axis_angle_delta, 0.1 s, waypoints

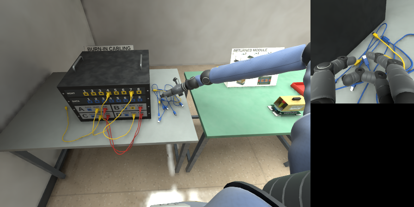R 849 -273 871, 44 59 -67, 53 -78 -34, 3, tips 0 -28 170, 15 21 178, -15 -25 119. Base. Head -14 46. Camera 135 -27 1570, 67 -16 -73, -24 -97 0

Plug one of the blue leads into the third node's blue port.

position: 0.1 0.0 -2.0; rotation: -0.35 -0.76 0.56 2.2; thumb: 0.0 0.1 0.0; index: 0.0 0.0 0.0; middle: 0.0 0.0 0.0
base: 0.0 0.0 0.0
head: 0.1 0.0
